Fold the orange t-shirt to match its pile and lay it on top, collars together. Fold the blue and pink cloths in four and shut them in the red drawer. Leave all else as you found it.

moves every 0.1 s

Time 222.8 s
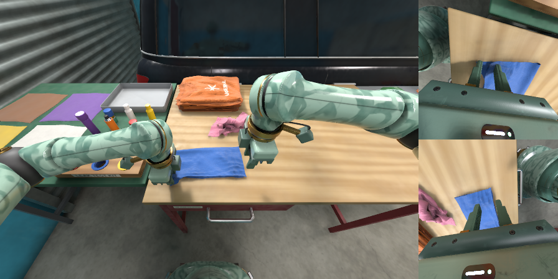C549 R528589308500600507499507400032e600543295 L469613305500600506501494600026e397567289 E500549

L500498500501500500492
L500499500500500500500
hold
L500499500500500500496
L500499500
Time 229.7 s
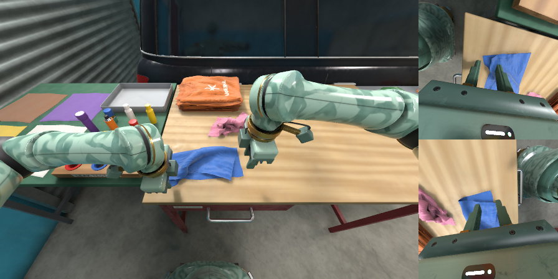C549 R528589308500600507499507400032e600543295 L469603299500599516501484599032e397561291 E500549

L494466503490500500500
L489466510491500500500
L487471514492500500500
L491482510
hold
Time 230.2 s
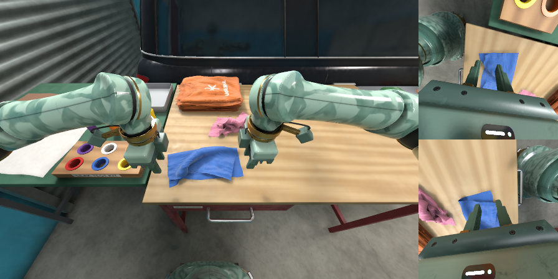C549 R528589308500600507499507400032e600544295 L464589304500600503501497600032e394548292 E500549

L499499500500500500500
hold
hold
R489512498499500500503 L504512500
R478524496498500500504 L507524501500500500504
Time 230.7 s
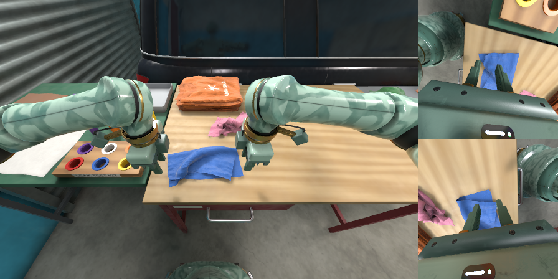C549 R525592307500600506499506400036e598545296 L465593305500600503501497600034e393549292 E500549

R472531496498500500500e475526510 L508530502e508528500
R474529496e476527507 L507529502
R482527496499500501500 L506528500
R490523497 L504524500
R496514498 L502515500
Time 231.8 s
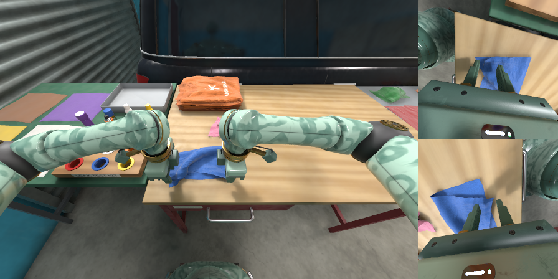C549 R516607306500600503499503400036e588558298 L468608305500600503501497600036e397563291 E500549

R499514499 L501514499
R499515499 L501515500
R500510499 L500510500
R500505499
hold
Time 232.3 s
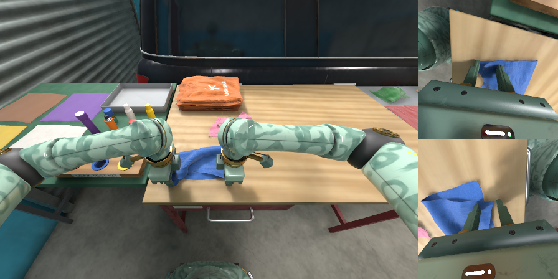C549 R515613305500600503499503400036e588562297 L468613305500600503501497600036e397567289 E500549

hold
L500500500
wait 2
R501500500
R501501500500500500495 L501499499500500500494
R500501501 L501499501
R500500502500500500494 L500499502500500500495
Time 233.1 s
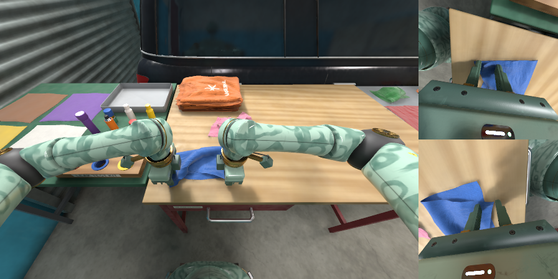C549 R516613306500600503499503400031e588563297 L468613305500600503501497600030e397567289 E500549

R500500503 L499500503
R500500503500500500495 L500500502500500500495
R500500502 L500500502
R500499502500500500495 L500499503501500500495
R500499503 L500499503
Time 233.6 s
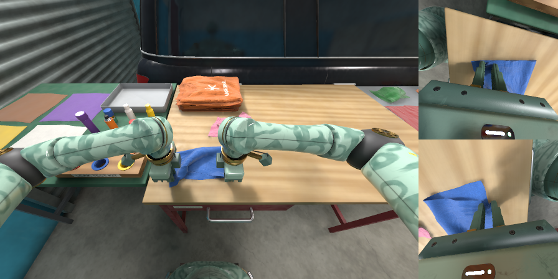C549 R516613307500600503499503400015e588562297 L468613307500600503501497600015e398567289 E500549

R500498503500500500492 L500499503500500500492
R500498504500500500492 L500500504500500500492
R500499505501500500495 L500500505500500500495
R500499504
R500499501500500500500 L500499501
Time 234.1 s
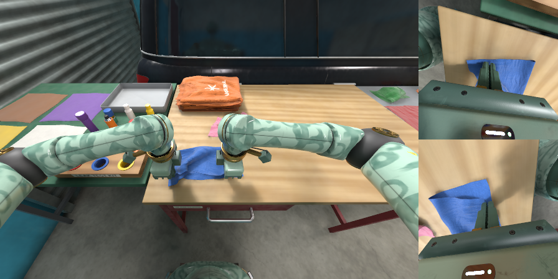C549 R516613309500600504499504400002e588562297 L468613309500600503501497600002e398567289 E500549

L500499500
R500499500 L500498500
R501493501 L500492501
R503486503 L500485503
R507479506 L499479506e501487506
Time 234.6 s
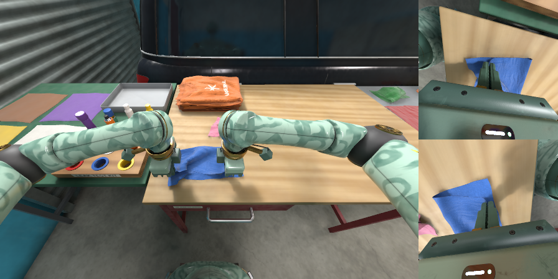C549 R516610310500600503499503400002e588560297 L468610310500600504501496600002e398565290 E500549

R510477508 L498477508e501486506
R508484505 L499484506
hold
hold
hold
hold
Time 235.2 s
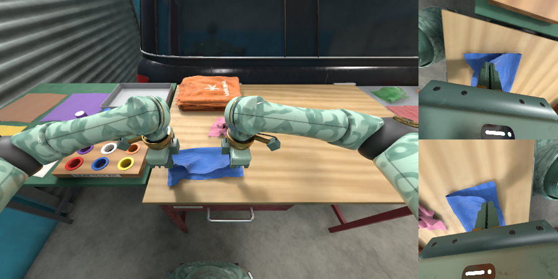C549 R519603312500600503499503400002e590555298 L468604312500600503501497600002e398561292 E500549

R504490507 L499490507
R509481515 L497481515
R510476517 L496476518
R509477515e503487501 L496477516
R507476513e501487501 L497476513500500500500
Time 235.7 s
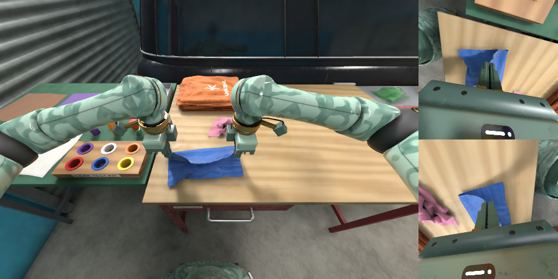C549 R523595319500600503499503400002e592549298 L466595319500600503501497600002e399555294 E500549

R505476510499500500500 L498476510499500500500
R503476507 L498475507
R502476505498500500500 L498476505498500500500
R501476504 L498476504
R501476502498500500500 L499476502498500500500
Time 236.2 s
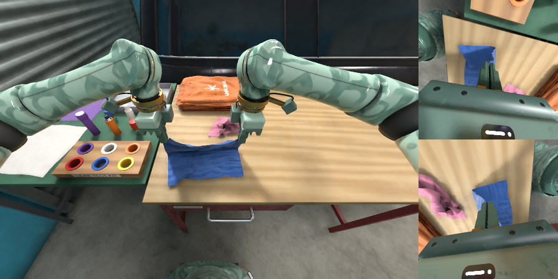C549 R524583323500600501499501400002e592540298 L465583323500600501501499600002e399545296 E500549

R501476498 L499476498e501484502
R501476494 L500476494
R500476492 L500476491
R500476490 L500475490
R500476489 L500476489
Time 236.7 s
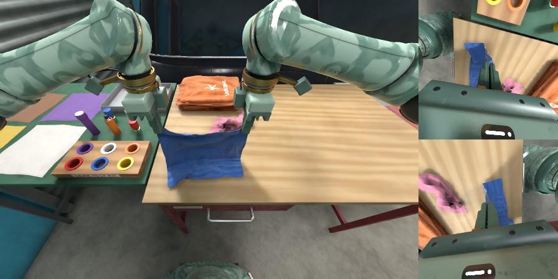C549 R525570320500600500499500400002e592530298 L465570320500600500501500600002e399534296 E500549

R500476488 L500476489
R500476488 L500476488
R500476486 L500476486
R500477484e500482495 L500477483
R500477481e501482494 L500477481
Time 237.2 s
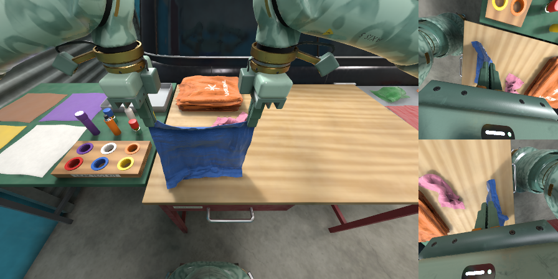C549 R525557313500600500499500400002e593519295 L465558313500600500501500600002e398523294 E500549

R500478479e501481493 L500478480
R500478478e502481492 L500478479e496475490
R500478478 L501478478e497470486
R500480480e502476488 L501480479e496455475
R500487487e502479489 L501487486e496461476
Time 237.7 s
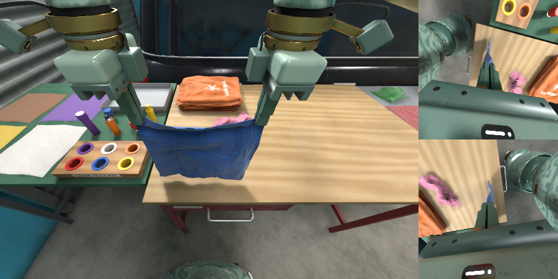C549 R525547303500600500500500400002e594509290 L465547303500600500501500600002e396508286 E500549

R500494494e501491495 L500493494
hold
hold
hold
hold
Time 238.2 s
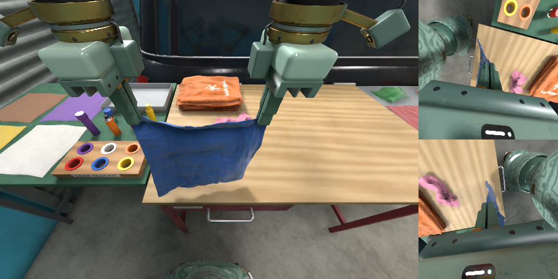C549 R525545301500600500500500400002e595507289 L465545302500600500501500600002e396503283 E500549

R500499499 L500500498
R500499499e500495497 L500500499
L500499499
hold
R500499499
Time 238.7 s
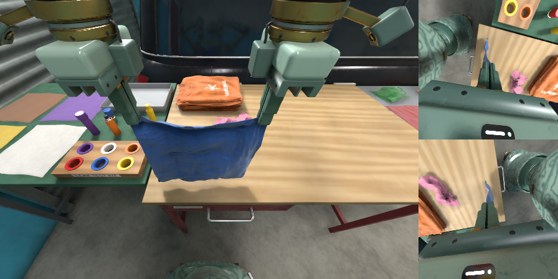C549 R525545301500600500500500400002e595505288 L465545301500600500501500600002e396503283 E500549

hold
hold
hold
hold
hold
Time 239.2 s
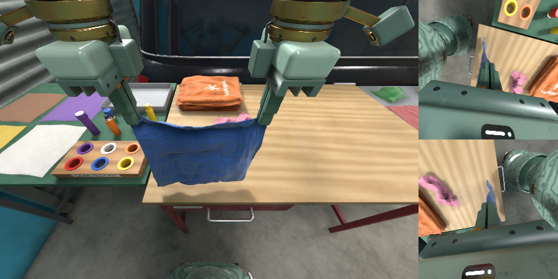C549 R525545301500600500500500400002e595505288 L465545301500600500501500600002e396503283 E500549

hold
hold
hold
hold
hold
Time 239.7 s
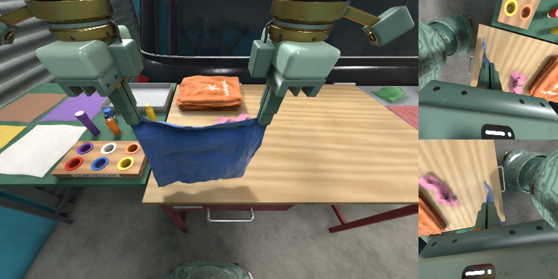C549 R525545301500600500500500400002e595505288 L465545301500600500501500600002e396503283 E500549

hold
hold
hold
hold
hold
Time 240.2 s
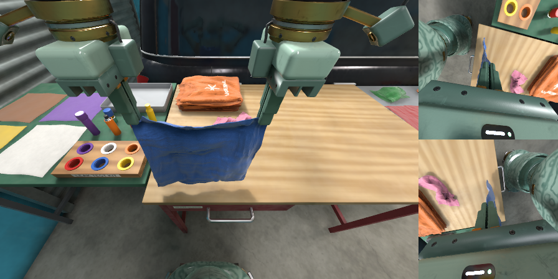C549 R525545301500600500500500400002e595505288 L465545301500600500501500600002e396503283 E500549

hold
hold
hold
hold
R500500493 L499501493e498495495
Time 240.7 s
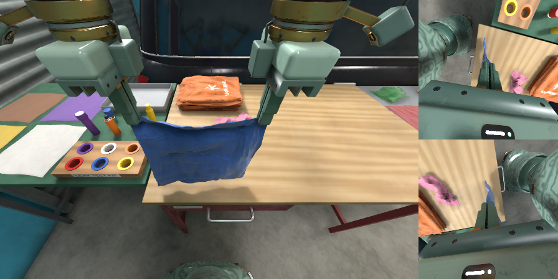C549 R525545301500600500500500400002e595505288 L465545301500600500501500600002e396503283 E500549

R501501487e503493495 L499502487e495493491
R501501484e504490492 L499502484e495491489
R500502484e503491492 L499503484e495492490
R500504484 L499504484e495495492
R500506487 L499506487
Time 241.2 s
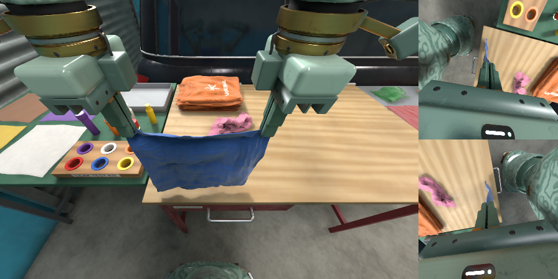C549 R525546295500600500500500400002e596502285 L464547295500600500501500600002e394499278 E500549

R500509498 L500509498
R500512511 L500512511
R500514519 L500514519
R500514520 L500514521
R500514518 L500514518
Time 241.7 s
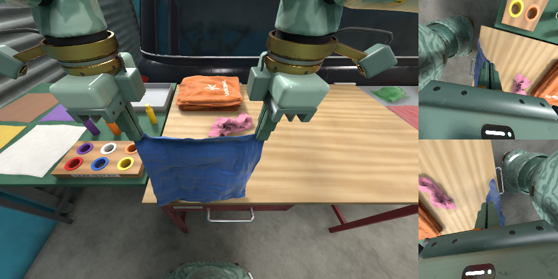C549 R525552299500600499500499400002e596507288 L464553299500600499501501600002e394503282 E500549

R500514517 L500514517
R500514518 L500514517
R500514518 L500514518
R500514517 L500514517
R500514517 L500514517
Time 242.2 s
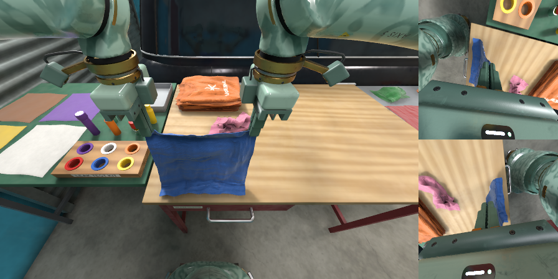C549 R525560308500600499500499400002e595513292 L464561309500600499501501600002e395510287 E500549

R501514517 L500514517
R501514517 L500513518
R500513517 L500513517
R500513517 L499513517
R500513517 L499513517
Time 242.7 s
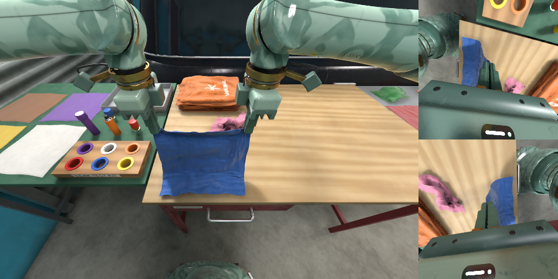C549 R525568318500600499500499400002e594520295 L464568318500600500501500600002e397516291 E500549

R500513517 L500513517
R500512517 L500512517
R500511517 L500511517
R500510517 L500510517
R500510517 L500510517
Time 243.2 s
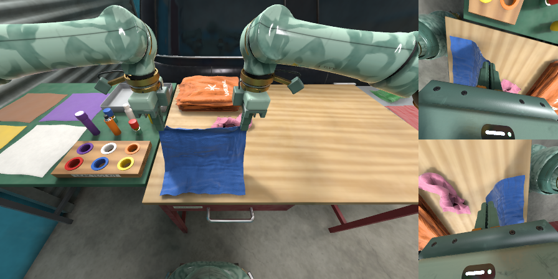C549 R525574327500600499499499400002e591526298 L465575327500600499501501600002e400521294 E500549

R500510517 L500510517
R500510517 L500510517
R500509517 L500509517
R500509517 L500509517
R500508517 L500508518
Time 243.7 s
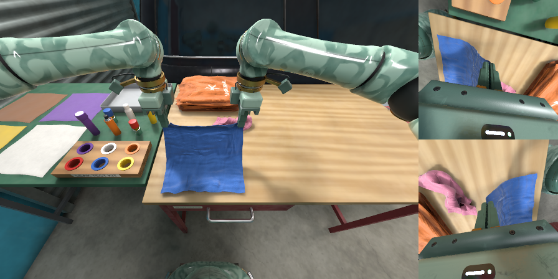C549 R525580336500600499499499400002e588531300 L465580337500600500501500600002e403526297 E500549

R500508517 L500508517
R500508517e491511504 L499508517
R500508517e490511504 L499508517
R500507516e490509504 L500507516
R500506516 L500506516
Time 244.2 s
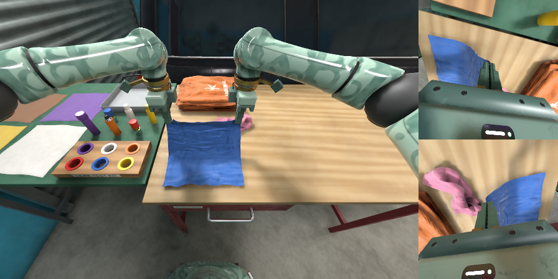C549 R525584346500600499500499400002e583536302 L465585346500600499501501600002e408530300 E500549

R500505515 L500505515
R500504514 L500504514
R500502509 L500502509
L500501503
hold
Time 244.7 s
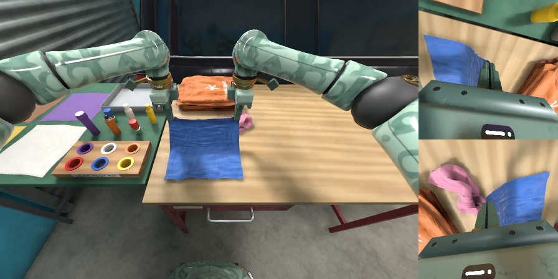C549 R525586352500600499499499400002e579538303 L465587352500600500501500600002e412532302 E500549

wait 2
R500500499
R500500500 L500499500
R500500500
R500500500 L500499500
hold
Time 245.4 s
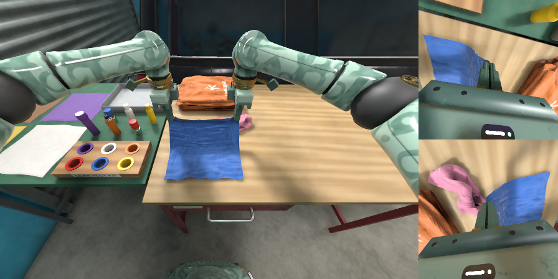C549 R525586352500600500499500400002e579538303 L465587352500600500501500600002e412532302 E500549

hold
R500498493501500500500 L501498494501500500500
R501497487502500500500 L501497488502500500500
R502497484503500500500 L501496484502500500500
R502497484502500500500 L501496483502500500500
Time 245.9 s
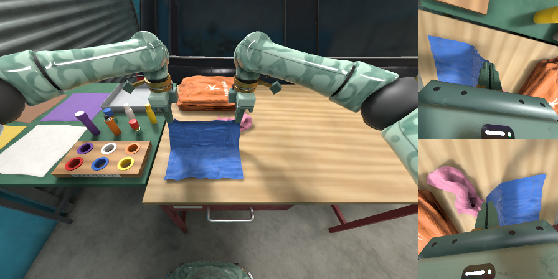C549 R526586347500600503499503400002e583537302 L465586348500600503501497600002e409531301 E500549

R501497485502500500500 L501496484502500500500
R500497485502500500500 L500496485502500500500
R501499485503500500500 L500498485503500500500
R501501485503500500500 L501501485503500500500
R500502486503500500500 L500503485504500500500
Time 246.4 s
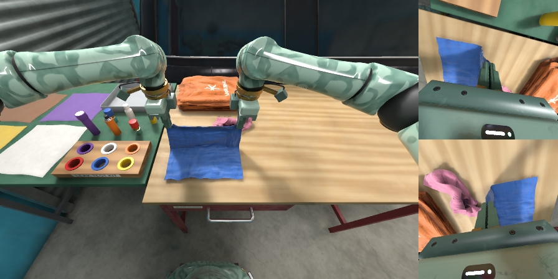C549 R526586339500600508499508400002e589536300 L465586340500600508501492600002e403529298 E500549

R500502486504500500500 L500503485504500500500
R500502486504500500500 L500502484504500500500
R500503486504500500500 L500502485503500500500
R500504486503500500500 L500504486503500500500
R500506487503500500500 L500506487504500500500
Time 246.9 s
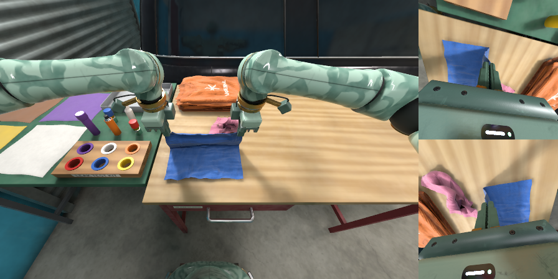C549 R526587332500599515499515401002e593537298 L465588332500599515501485599002e399530295 E500549

R500507488504500500500 L500507487504500500500
R500507488504500500500 L500507487504500500500
R500507488504500500500 L500507487504500500500
R500507488504500500500 L500507487504500500500
R500508489504500500500 L500508488504500500500
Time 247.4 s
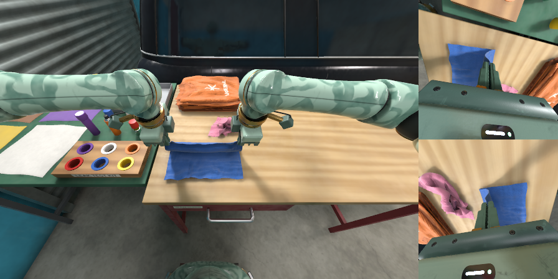C549 R526591327500597522499522403002e596539297 L465592326500597522500478597002e395532293 E500549

R500509490504500499500 L500509489504500500500
R500509490504500499500 L500509489504500500500
R500509490504500500500 L500509489504500500500
R500509490504500500500 L500509489504500500500
R500509490504500500500 L500509489504500500500
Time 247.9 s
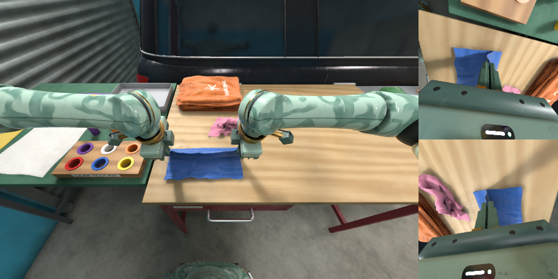C549 R526597322500596529499529404002e597542296 L465597320501596529500471596002e393534292 E500549

R500510489504500500500 L500510489504500500500
R500512488505500500500 L500512489505500500500
R500513488505500500500 L500513489505500501500
R500512489505500500500 L500512489505500501500
R500507493 L501507493
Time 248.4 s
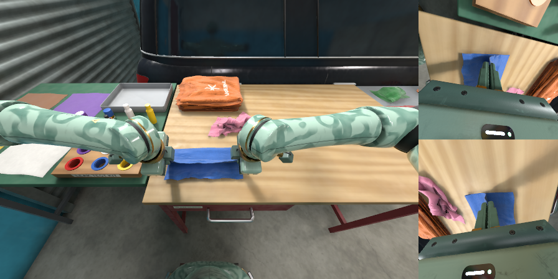C549 R526603316500593537499537407002e598546295 L465603315500593537501463593002e393538292 E500549

R500502497
L500500499
hold
R500500499
R500504497501500500500 L500503498501500500500
R500507494502500500500 L500507495502500500500
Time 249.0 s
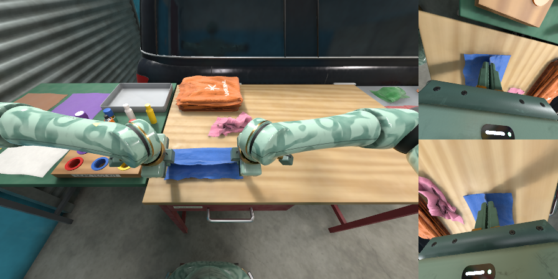C549 R526604316500593538499538407002e598547295 L465604314500593538501462593002e393539293 E500549

R500509492503500500500 L500510493503500500500
R500510492503500500500 L500510492503500500500
R500513491 L500512491
R500513491 L500514491
R500509493 L500510493
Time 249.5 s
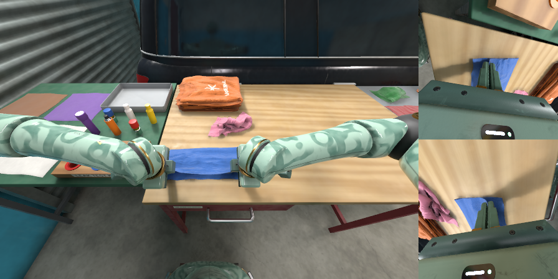C549 R525610311500591541499541409002e597551295 L465610310500591541500459591002e394544293 E500549

hold
hold
hold
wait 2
R501499500
hold
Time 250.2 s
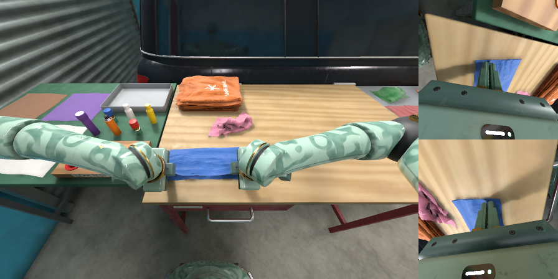C549 R526611311500591540499540409002e597552295 L465611310500591540501460591002e394545293 E500549

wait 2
R500500499 L500500499
R500500498500500500512 L500500498500500500512
R500499497 L500499497
R500497497500500500513 L500497497500500500505
R500496496 L500496496
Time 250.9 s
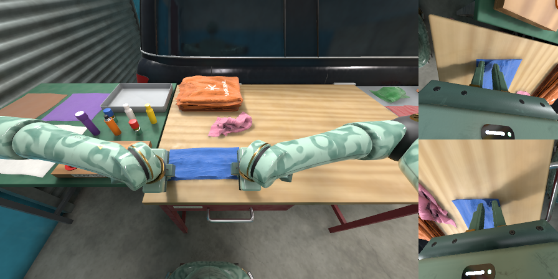C549 R526610310500591540499540409018e597552295 L465611309500591540500460591018e394544293 E500549

R500496495 L500496495
R500495492 L500495492
R500493489 L500493489
R500490487 L500491487
R500489487 L501491489
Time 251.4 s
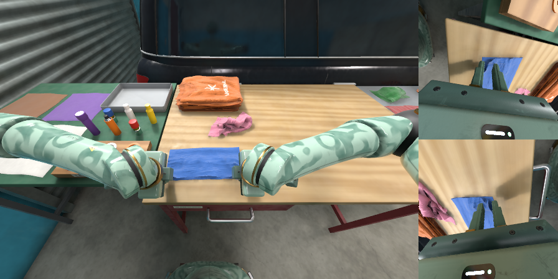C549 R526607305500591541499541409018e597549296 L465607304500591541501459591018e394542293 E500549

R500493492 L501494494
L500498498
hold
R500499499
R500499499
hold
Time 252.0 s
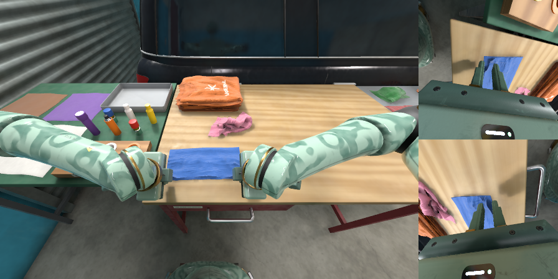C549 R526606303500591540499540409018e596547296 L465606303500591540501460591018e395541293 E500549

hold
R500491500497503501513 L502490504496503501513
R501482500495507503508 L505481507493505501508
R502479501493509504500 L508478509491506501500
R502482500493509504500 L509481509491506502497
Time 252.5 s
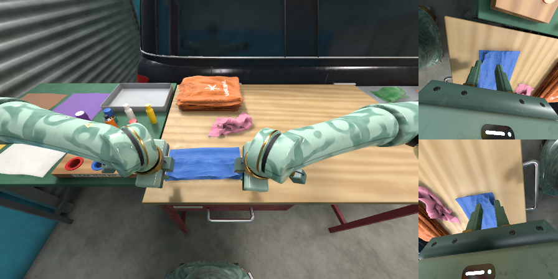C549 R526599304500594533489533406026e598542296 L467599306501595531508469595031e395536293 E500549

R502486501494511504500e505491497 L512485511492510503500
R502490501496514504504 L515489512494513503500
R503494501497515504500 L517492512495515503500
R503496501497515504500 L518494513495516503504
R503497501497515505500 L518495513495516503500
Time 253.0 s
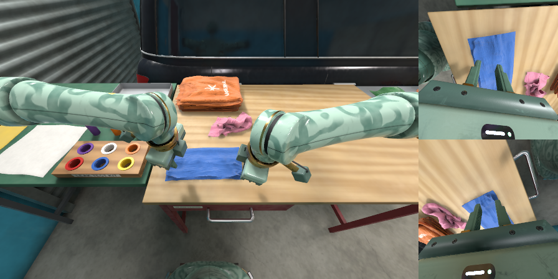C549 R528595304500596526463525410030e600538295 L476595313501598519533481593032e402533297 E500549

R502497501497516505504 L519496514495515503500
R502496500497516505500 L519496513495515503500
R503496500497515504500 L519495513495516503504
R503497500496515504500 L518495513495516503500
R503497501496515505504 L518495513495516503500
